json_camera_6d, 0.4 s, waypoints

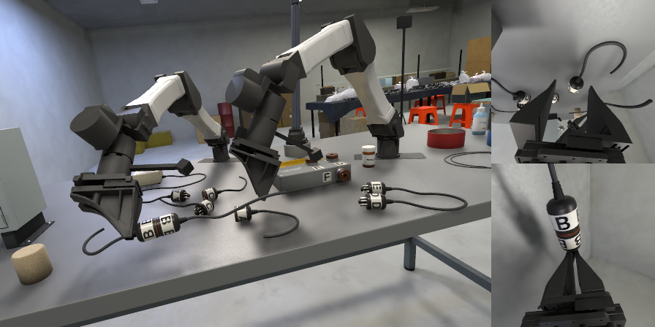R -186 110 418, 12 79 -60, 10 -61 -78, 7. L 34 60 544, -33 94 3, 7 5 -100, 58. Camera 250, -12 -96 -26
{"right": {"position": [-0.186, 0.110, 0.418], "rotation": [0.988, -0.031, 0.149, 0.099, -0.614, -0.783], "gripper": 0.007}, "left": {"position": [0.034, 0.060, 0.544], "rotation": [0.940, 0.331, 0.081, 0.067, 0.053, -0.996], "gripper": 0.058}}

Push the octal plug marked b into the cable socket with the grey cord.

{"right": {"position": [-0.197, 0.141, 0.418], "rotation": [0.992, 0.003, 0.129, 0.100, -0.652, -0.752], "gripper": 0.000}, "left": {"position": [0.020, 0.051, 0.524], "rotation": [0.853, 0.502, 0.145, 0.047, 0.203, -0.978], "gripper": 0.058}}
